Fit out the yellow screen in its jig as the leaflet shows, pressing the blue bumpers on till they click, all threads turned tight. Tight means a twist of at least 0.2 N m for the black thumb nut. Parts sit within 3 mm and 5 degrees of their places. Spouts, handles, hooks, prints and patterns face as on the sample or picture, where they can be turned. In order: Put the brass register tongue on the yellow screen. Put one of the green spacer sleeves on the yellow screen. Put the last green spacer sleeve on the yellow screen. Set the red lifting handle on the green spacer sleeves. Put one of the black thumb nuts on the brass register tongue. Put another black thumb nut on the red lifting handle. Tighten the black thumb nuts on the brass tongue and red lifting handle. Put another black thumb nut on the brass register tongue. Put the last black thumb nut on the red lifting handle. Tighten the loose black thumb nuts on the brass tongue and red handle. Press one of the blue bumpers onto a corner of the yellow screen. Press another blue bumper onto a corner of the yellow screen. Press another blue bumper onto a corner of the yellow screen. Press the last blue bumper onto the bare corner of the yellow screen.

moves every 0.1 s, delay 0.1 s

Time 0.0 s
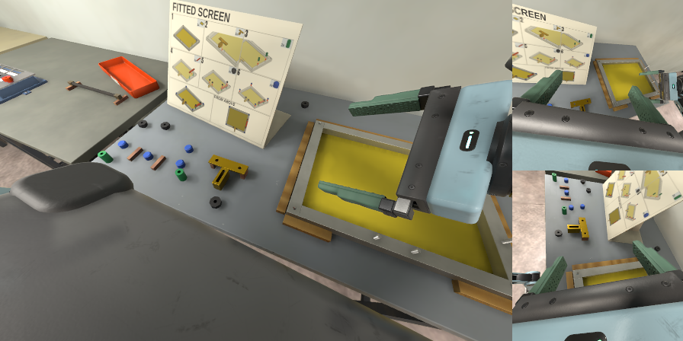C555 R528543295441555559540457581110e615564243 L460501318570549552566485426110e362522285 E525555

hold
R500497500 L500497499
R500490500e499491499 L500490499e499490496
R499481499501500500500e499482498 L499481498501500500500e498481494
R499474499e498475498 L499474498e497473490
R500474499e498475498 L499475499e497471489
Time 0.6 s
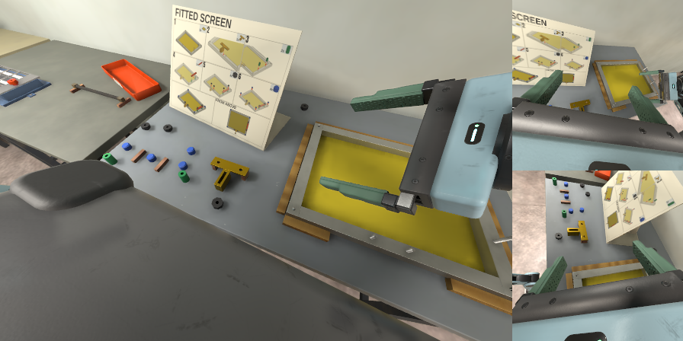C555 R529541296441555560540456580110e615563245 L460499319570549552566485426110e362520284 E525555

R500477499e498477496 L499477500500500499500e497475491
R500481500500500499500e499479494 L500480500e497477493
R500481501e499478492 L500481500e497475492
R500480500500500500500e499478490 L501480500e497472491
R501485500e499482487 L501485501e497474492
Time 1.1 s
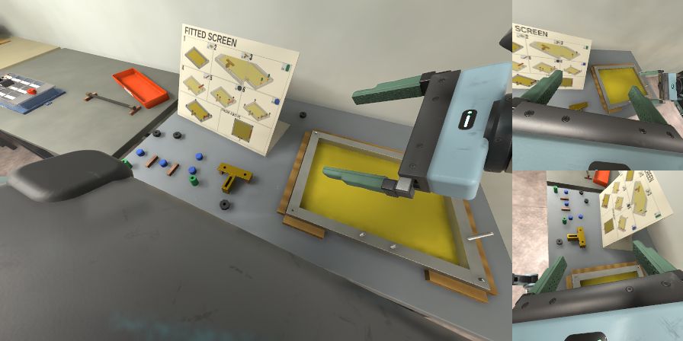C555 R531542301441555560540455580110e617563247 L463501324570548552566485426110e363519284 E525555

R501494501499500501500e499490488 L501494503499500501500e497482494
R501501502 L501501503
hold
hold
hold
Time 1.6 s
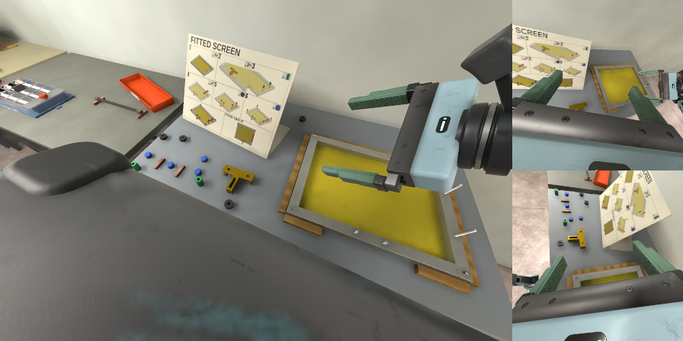C555 R533546304441555559540457581110e618566246 L464505327570550552566485426110e363520285 E525555

hold
R507501514496504501460 L496512506496499498500
R514502528493508502460 L492525512492497496500
R518504538491510503460 L490534516490497496500e512563540
R520504540490511504461 L489537517489497495500e519570538
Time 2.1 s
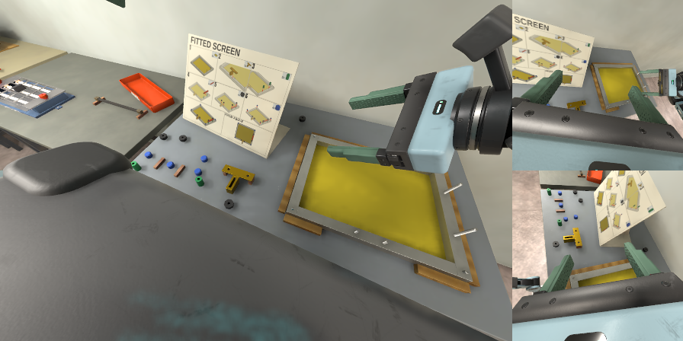C555 R538547314445558559549465580070e617565248 L462513331570551549567475430110e366537296 E525555

R522503542490512504500 L489540518488496495500e520569525
R524503545490514504500 L487544518487495495500e519564510
R525505548490515505500 L487547519487495496500e517559500
R525504549490515505500 L488548520486495497500
R525503549490515505500 L492548519487494500500
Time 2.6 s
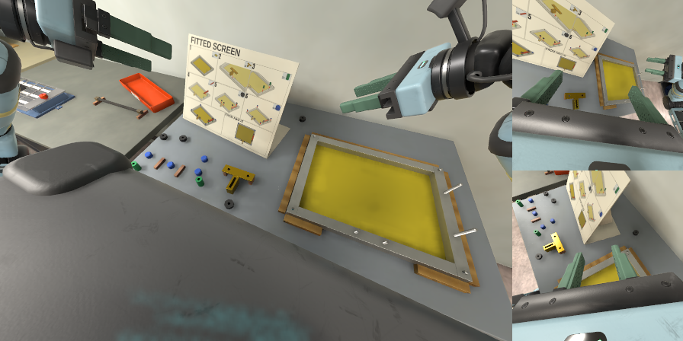C555 R550549339454566560570486570046e611561257 L455538342572556542569453445110e376571301 E525555

R525503549491516504500 L498550518488494503500
R526504548492517504500 L504550516489494508500
R526504548492517505500 L509549513490493512500
R524503546493516504500 L513543510493494514500
R521502542494514503500 L515536507496495514500e497475513
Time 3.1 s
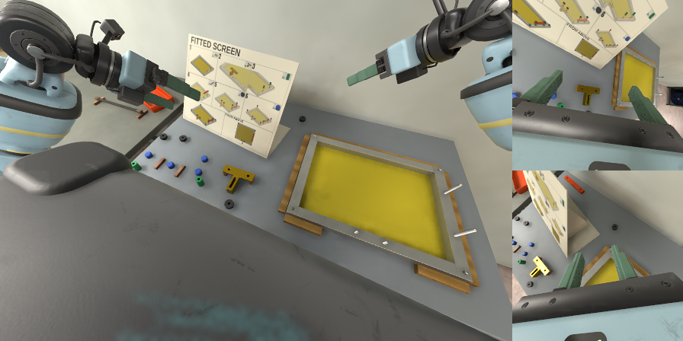C555 R564551365465572560588503547046e601551268 L458564350557574537582456462110e375572299 E525555

R519502537496513503500 L515529505497496513500e503477518
R516502530497511503500 L515525503498496513500e511486523
R514500526497509502500 L515522503498497514500e522498527
R510501518498507501500 L518523502498497514500
R504499509 L520523502499497516500
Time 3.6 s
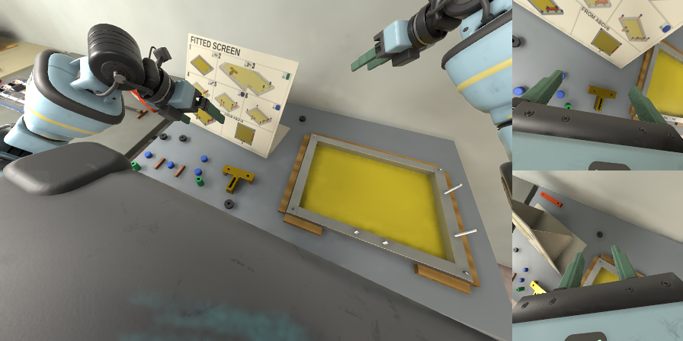C555 R571552381472575560595511530046e588540276 L467579352533587536593477470110e384568312 E525555

R501501502500501500500 L522524500499497517500e540508530
R500499500 L522522500499498516500e536497528
L515516501500498512500e526494520
L507508500500499506500e513497509
hold
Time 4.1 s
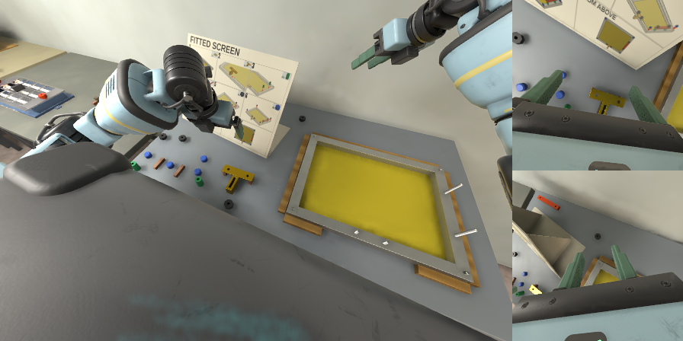C555 R572552381473575560595511529046e588539276 L475588352510593537597500474110e400569323 E525555

hold
hold
L500500500
R499501499500501500500
R493508491497504500500
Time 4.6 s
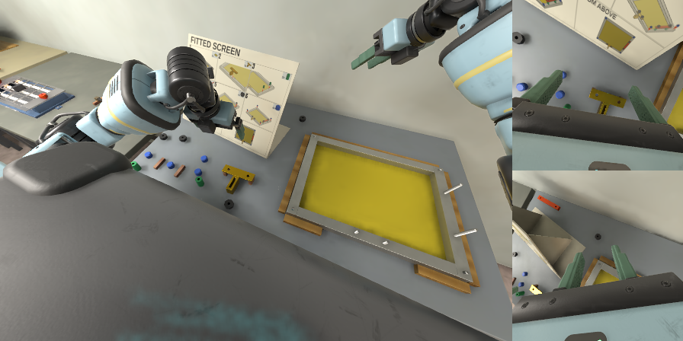C555 R571552381473575560595511529046e588540276 L475588352510593536597500474110e400569323 E525555

R487518482494508500500
R482524476492512500500
R478528473490514499500
R477529472490515499500
R477529471491515499500
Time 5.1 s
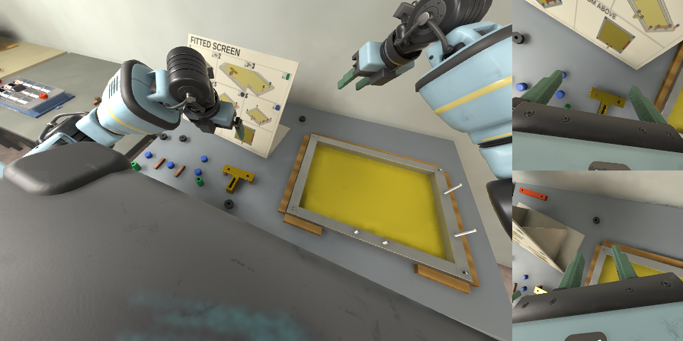C555 R561565369486584553599513506046e593550273 L475588352510593536597500474110e400569323 E525555

R478529471492515498500e497520498
R477529471492516498500
R476529471492516498500
R477530471493516497500
R477529471494516497500
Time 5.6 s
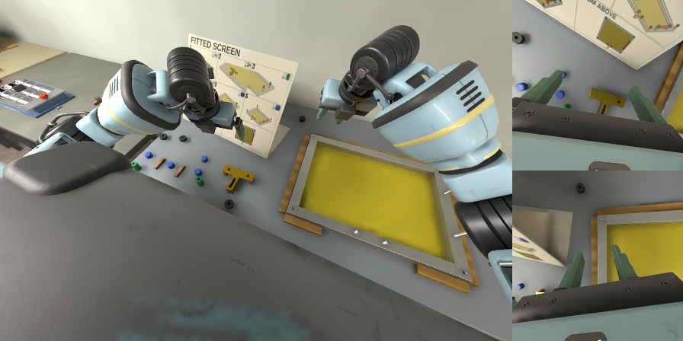C555 R549582353504591542597507475046e590560272 L476588352510593536597500474110e400569323 E525555

R478527472495516497500e489510503
R481524476496514497500e494499504
R485519481496511497500e497492504
R491511489498506498500e498494503
hold
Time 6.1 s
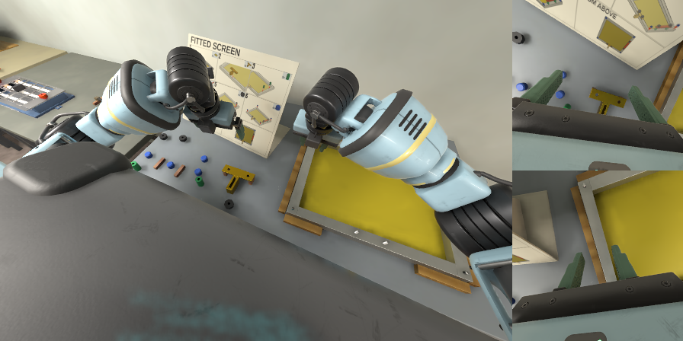C555 R540593341517593533589500454046e587561274 L476588352510593536597500474110e400569323 E525555

hold
hold
hold
hold
B497503501
B491509503
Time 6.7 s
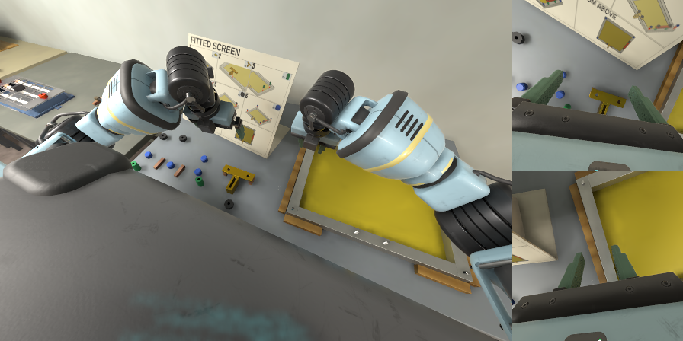C555 R540593341517593533589500454046e587561274 L475588352510593536597500474110e400569323 E525555

B484516506
B478523508
B473528509
B469531510
B467533511
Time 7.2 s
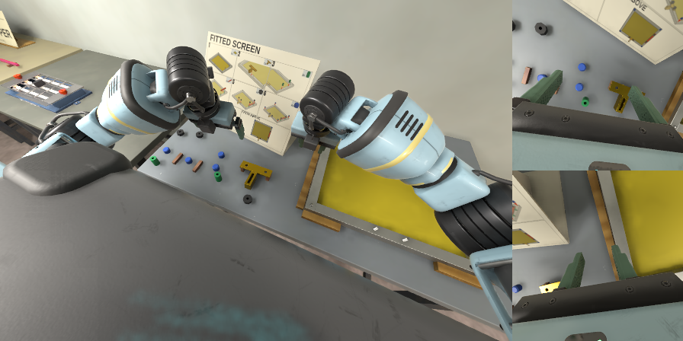C555 R540593341517593533589500454046e587561274 L475588352510593536597500474110e400569323 E525555

B466534512
B466534512
B468532511
B472529510
B476525509
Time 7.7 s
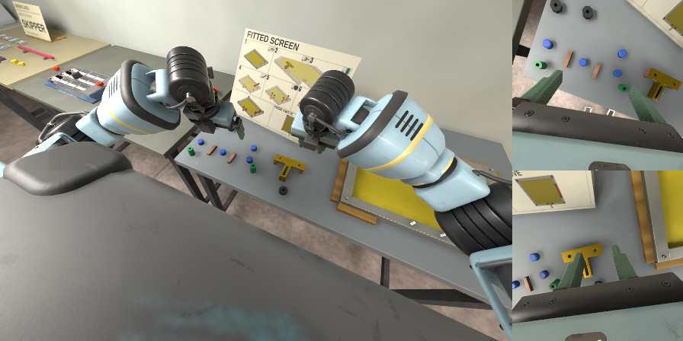C555 R540593341517593533589500454046e588561274 L476588352510593536597500474110e400569323 E525555

B481519507
B487513504
B493507502
hold
hold
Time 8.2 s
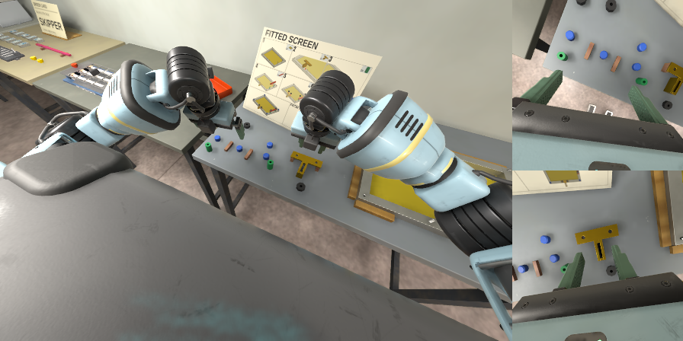C555 R540593341517593533589500454046e588561274 L476588352510593536597500474110e400569323 E525555

hold
hold
hold
R498510500
R496521500
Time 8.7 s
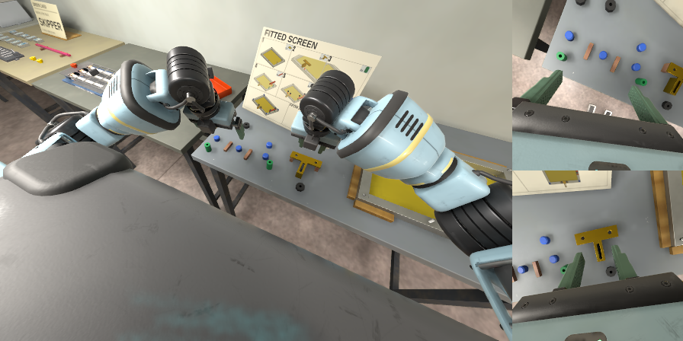C555 R540594341517593533589500454046e587562274 L476588352510593536597500474110e400569323 E525555

R495529500500500501500
R496529500
R498528499
R499523500
R499514500
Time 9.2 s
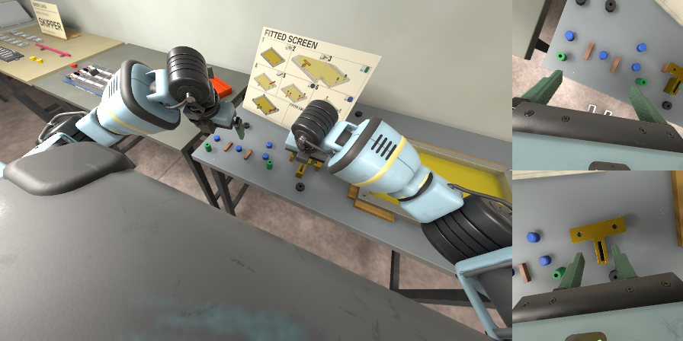C555 R538609341517593533589501454046e586569272 L475588352510593536597500474110e400569323 E525555

hold
hold
hold
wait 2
R502499500
hold
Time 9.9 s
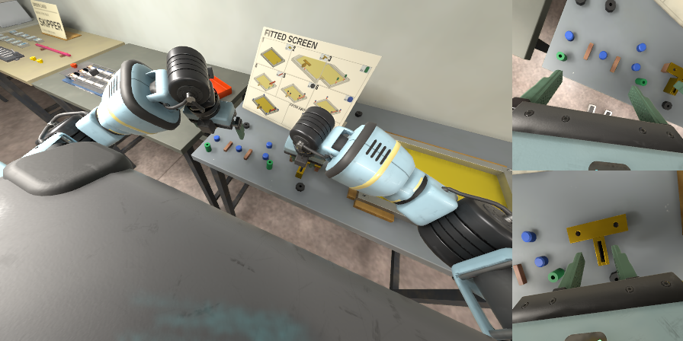C555 R538610341516593533589501454046e586569272 L475588352510593536597500474110e400569323 E525555

hold
hold
R502510503
R505519506
R505521505
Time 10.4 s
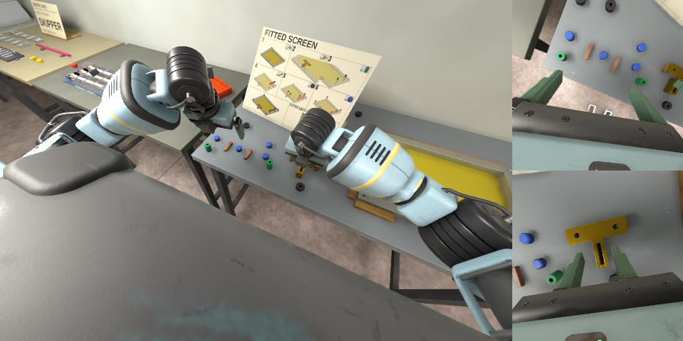C555 R539614343516593533589501454046e586571271 L475588352510593536597500474110e400569323 E525555

R503518503500499500500
R502517502
R501514501
R500509500
hold
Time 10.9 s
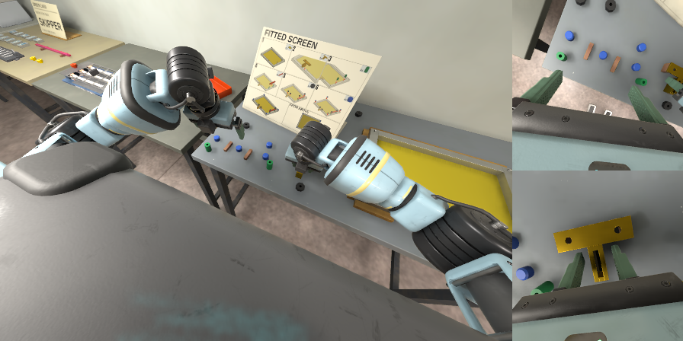C555 R540622344516593533589501455046e585574270 L475588352510593536597500474110e400569323 E525555

hold
R500500500500500500460
R500500500500500500460
R500500500500500500460
hold
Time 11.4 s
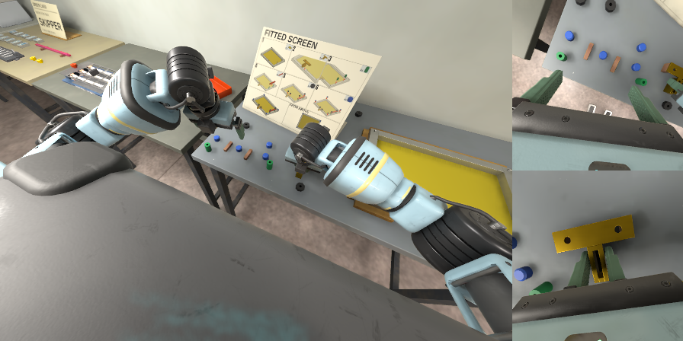C555 R540622344516593533589501455021e585574270 L475588352510593536597500474110e400569323 E525555

hold
hold
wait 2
R500485500
R501470500
R505461497
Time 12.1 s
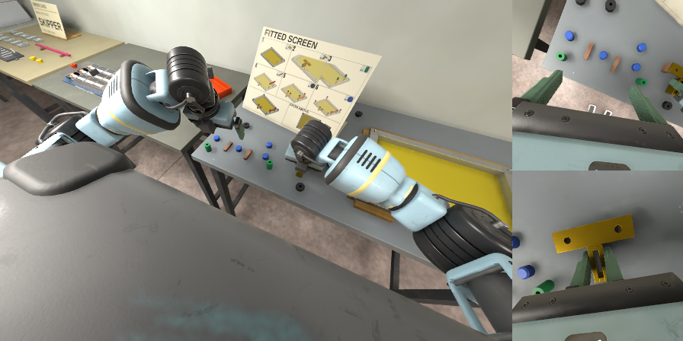C555 R541616344516593533589501455021e586571271 L475588352510593536597500474110e400569323 E525555

R511463491
R522470483500501501500
R531480475
R538490470499500500500
R541494468499500500500
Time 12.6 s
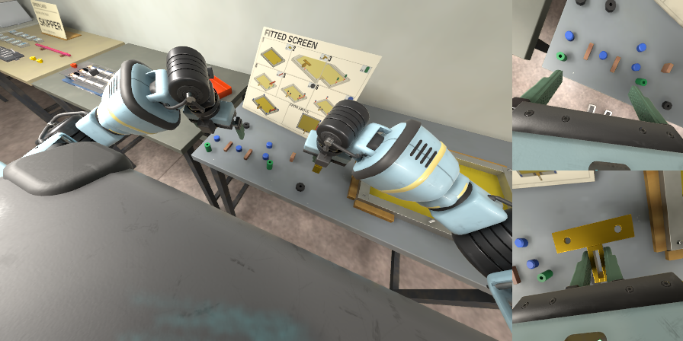C555 R553602333516593533589501454021e600567264 L475588352510593536597500474110e400569323 E525555

R541497468
R541499467499500500500
R541500467
R542500467
R542499468
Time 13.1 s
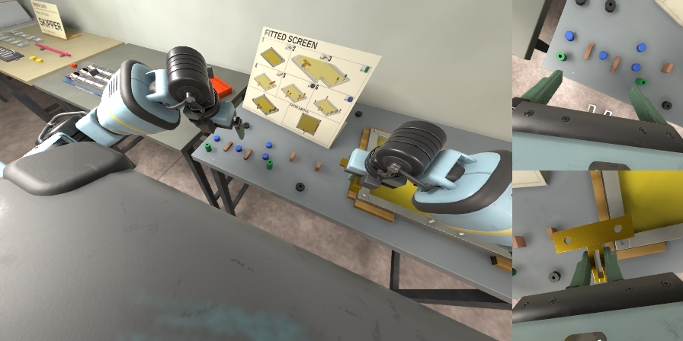C555 R576602316515593532589501455021e619567243 L475588352510593536597500474110e400569323 E525555

R542499467499500501500
R541500467
R541499468
R541499468
R542499467
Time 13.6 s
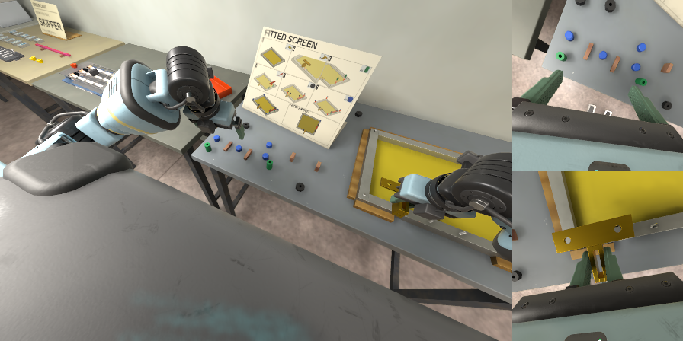C555 R598602298515594532589501455021e631563217 L475588352510593536597500474110e400569323 E525555

R542501467499501500500
R541503467
R538506470
R534511472
R526518479
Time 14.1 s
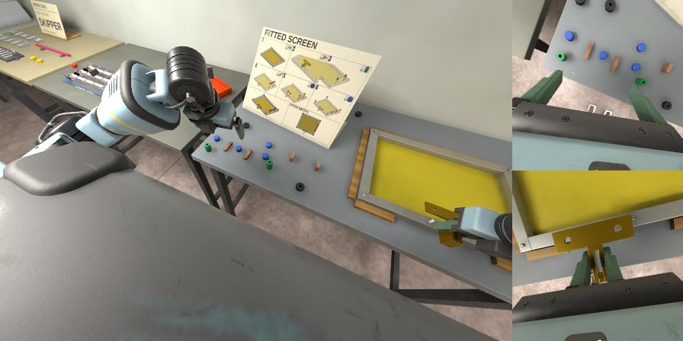C555 R619605282515594531589501454021e634555191 L475588352510593536597500474110e400569323 E525555

R517522486499500500500
R508515493
R503504498500500500500
hold
hold
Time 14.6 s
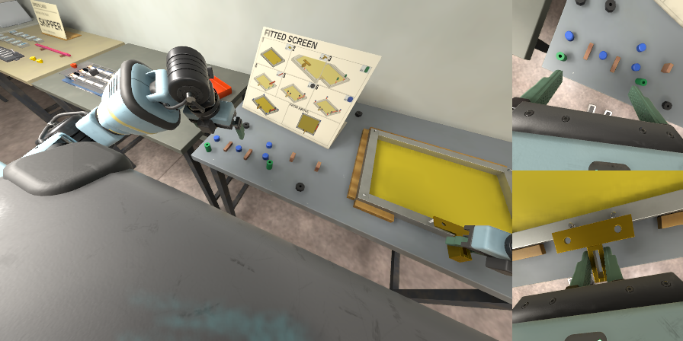C555 R624612278514594530589501454021e634554186 L475588352510593536597500474110e400569323 E525555

hold
hold
R499499500
hold
R499499500
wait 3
R504502506
R507506512e501504510
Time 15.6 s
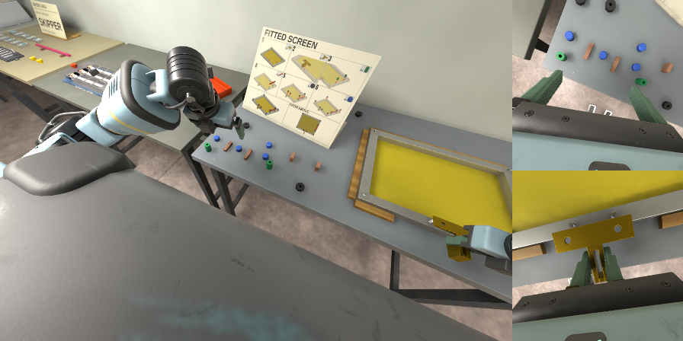C555 R624612279514594530589501454021e634554187 L475588352510593536597500474110e400569323 E525555

R508508512501500499500e500505511
R506507509e500504508
R503504504
hold
hold
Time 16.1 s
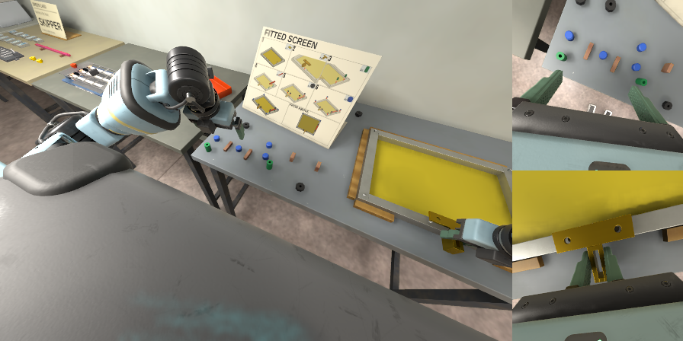C555 R627616283515594531589501454021e634556191 L475588352510593536597500474110e400569323 E525555

hold
hold
R500501500
R500503501
R500504501
R500504500
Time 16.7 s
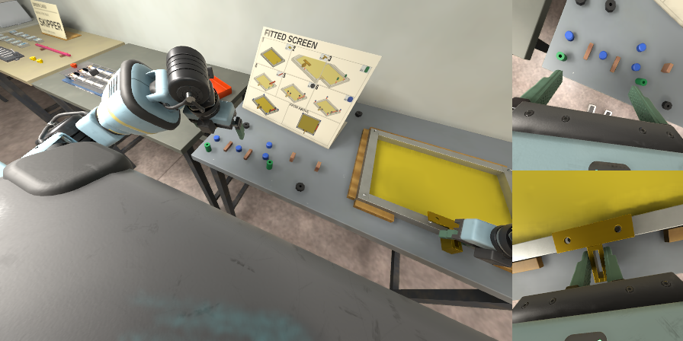C555 R627617283515594531589501454021e634557191 L475588352510593536597500474110e400569323 E525555

R500505499
R500505499
R500505500
R500504500
R500504500
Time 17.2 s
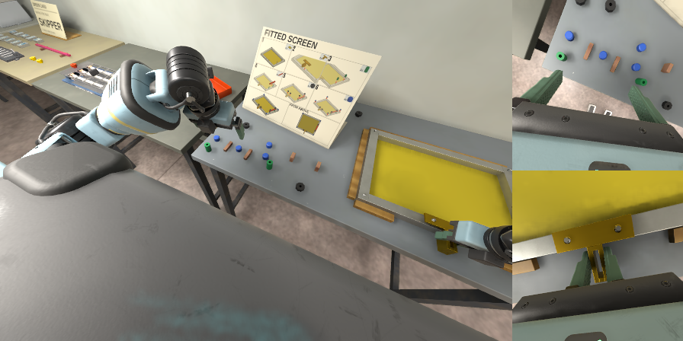C555 R627620283515594531589501454021e634558191 L475588352510593536597500474110e400569323 E525555

R500504500
R500505500
R499505499
R500499500500500500500
R500498499499500501500
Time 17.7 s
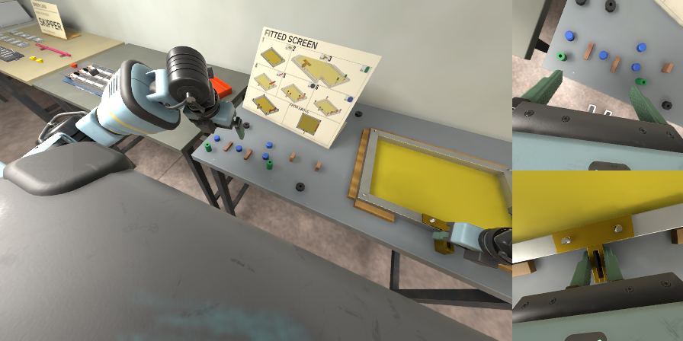C555 R627622283516593532589500454021e634558191 L476588352510593536597500474110e400569323 E525555

hold
hold
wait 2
R500500500500500500519
hold
hold
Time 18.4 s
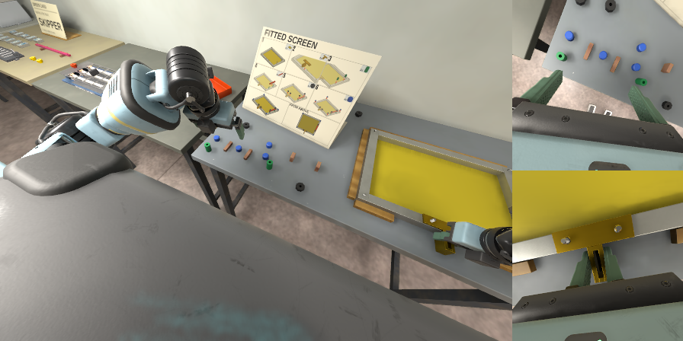C555 R627621283516594531589501454031e633558191 L475588352510593536597500474110e400569323 E525555

hold
hold
hold
R500488500 L488507507499498500460e485490495
R499475500 L476514514499496500460e472486488
R498466500 L466520519498494500460e469489483
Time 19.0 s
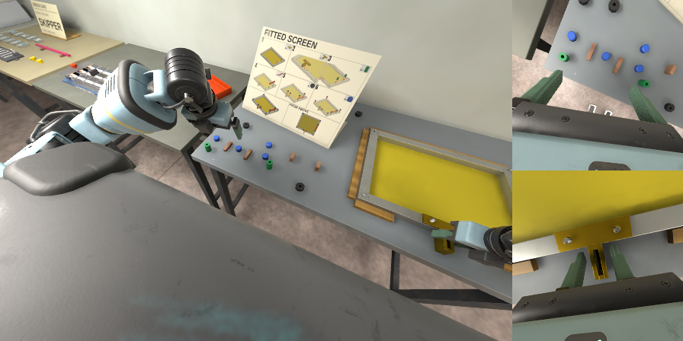C555 R627616283516594531589501454040e634556191 L470591355509593536597500477095e394565321 E525555

R496464499500501500500 L463525521498494500460e471492481
R491464498500503500500 L465528521498494500465
R485465497500504500500 L469529519498494500500
R480466495501506500500 L477530514499496500500
R476468494501507499500 L485528509500497500500
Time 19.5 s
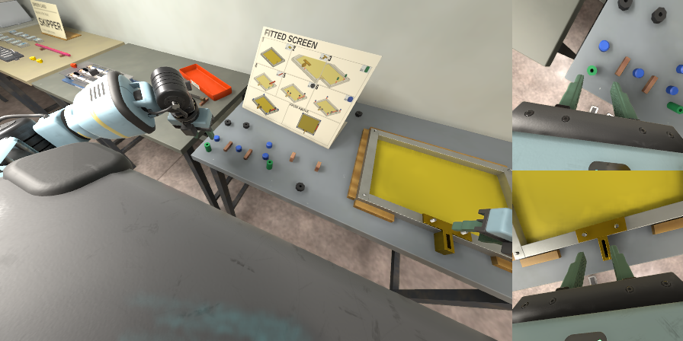C555 R621597281518593531586501449040e635552191 L454606365505594533599499487045e382563312 E525555

R476473494501507499500 L493517504
R480479496501505499500
R489488497500503500500
hold
hold
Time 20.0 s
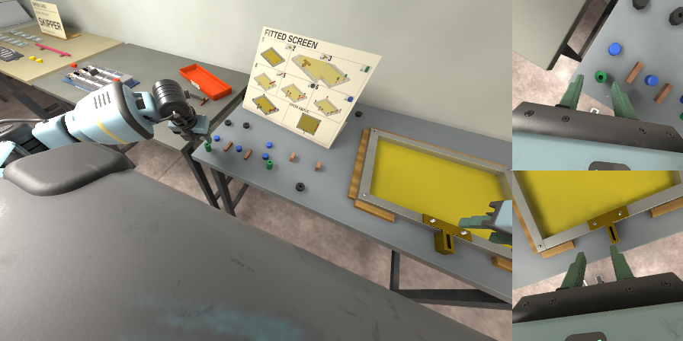C555 R613588279522593530581500442040e635551195 L452610366505594533599499488045e382563311 E525555

hold
L503510503
L505519507500500501500
L505521507
L503517505
L501516502
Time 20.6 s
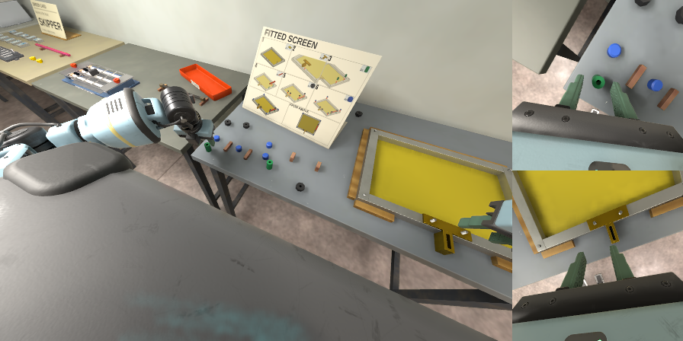C555 R613588279521593530582500442040e635551194 L454617368504594533599500488045e384568312 E525555

L500515500
L500509500
hold
L500500500
L500500500500500500460
